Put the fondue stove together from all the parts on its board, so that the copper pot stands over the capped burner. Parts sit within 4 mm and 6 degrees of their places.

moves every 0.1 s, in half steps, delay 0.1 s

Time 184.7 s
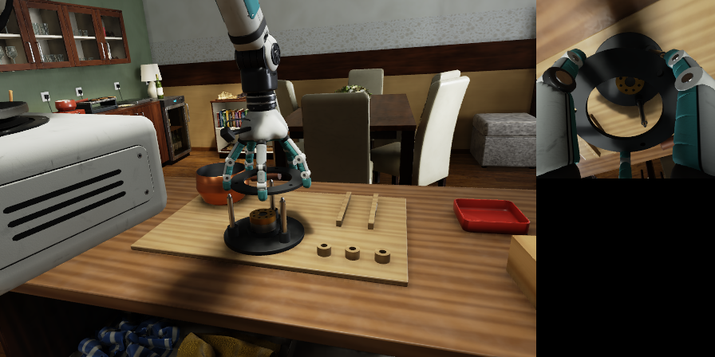C519 R489562432501600501513499599156t500412646i582472646m551569647r449569647l418473646e463422370

R490508494
hold
hold
hold
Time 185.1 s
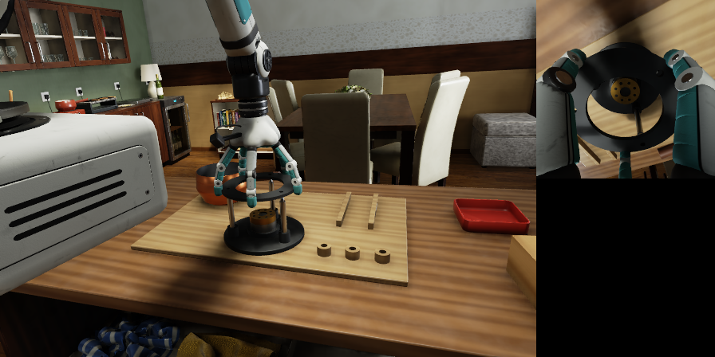C519 R487564431500600500514500599156t500412646i582472646m550569647r449569647l418473646e463423371

R503496496
R504498498
R504500498
R503502496
R501504497
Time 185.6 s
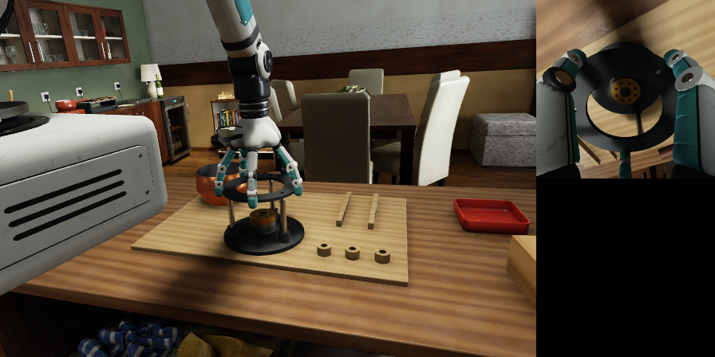C519 R488565431500600500514500599156t500412646i582472646m550569647r449569647l418473646e463423371

R501504497
R501502497i450515502m471463503
R501502497
R501504497
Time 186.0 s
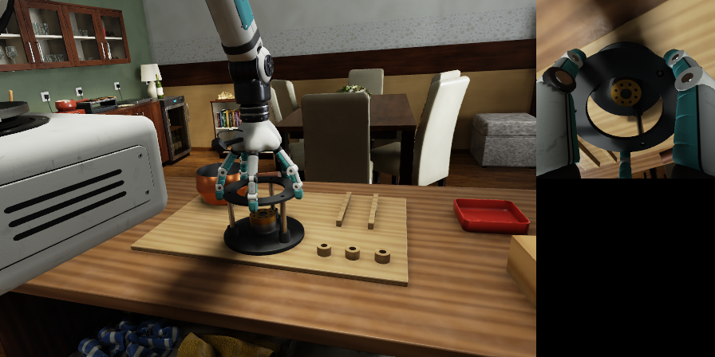C519 R488567431500600500514500599156t500412646i582472646m550569647r449569647l418473646e464424372

R501504497
R501502497
hold
hold
R501496497
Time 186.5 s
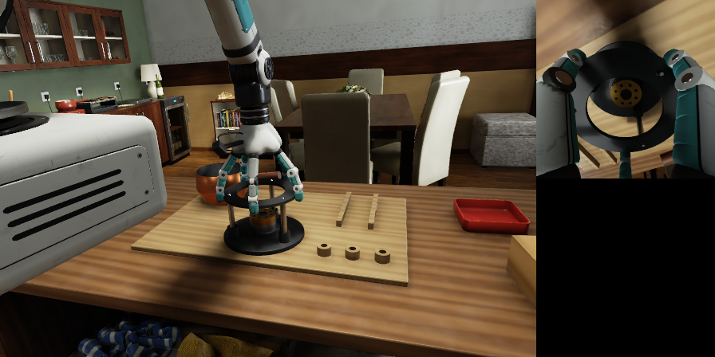C519 R488568432500600500514500599156t500412646i582472646m550569647r449569647l418473646e464425373

hold
hold
hold
R501494497
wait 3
